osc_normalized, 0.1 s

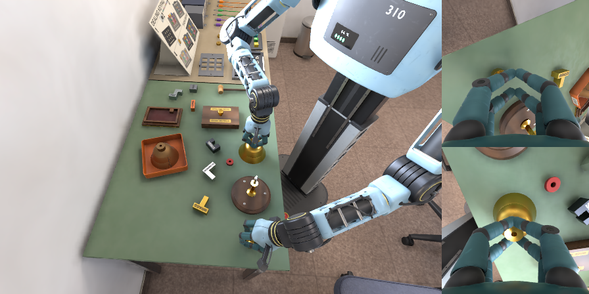R 297 -103 75, 0 0 -100, 66 -75 0, 0, tips 18 -5 129, 19 1 126, -19 9 128, -19 -10 129. L 528 142 45, 29 -37 -88, 41 -79 46, 0, tips 19 7 131, 19 -6 131, -19 -7 130, -19 6 130. Base. Camera 690 212 749, -34 -45 -83, -81 59 1

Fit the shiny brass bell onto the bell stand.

[0.000, 0.001, 0.058, 0.001, 0.006, -0.014, 1.00, 0.016, -0.019, 0.012, 0.000, 0.073, 0.055, 0.000, 0.000, 0.000, 0.000, 0.000, 0.000, 0.000, 0.000, 0.000, 0.000, 0.000, 0.000, 1.00, 0.000, 0.000, 0.000, 0.000, 0.000, 0.000, 0.000, 0.000, 0.000, 0.000, 0.000, 0.000, 0.000, 0.000, 0.000]
